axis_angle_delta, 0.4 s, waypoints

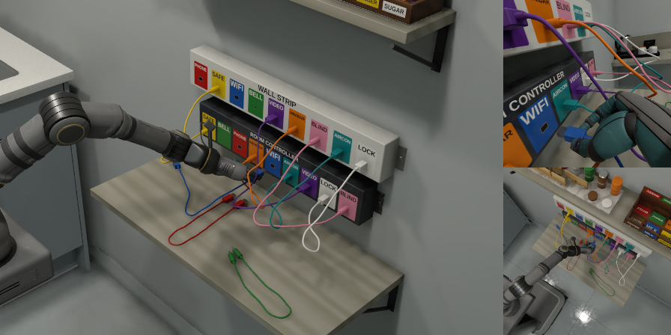R 665 -240 138, 81 0 -59, 0 -100 0, 5, tips 13 27 104, 13 51 105, 5 38 53. Base. Camera -403 -1266 1139, 60 58 -55, 71 -70 3

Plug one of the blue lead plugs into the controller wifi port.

position: 1.8 -0.1 0.2; rotation: 0.35 0.90 -0.25 4.4; gripper: 0.0; thumb: 0.0 0.7 -0.2; index: 0.1 -0.7 -0.2; middle: 0.0 0.0 0.0
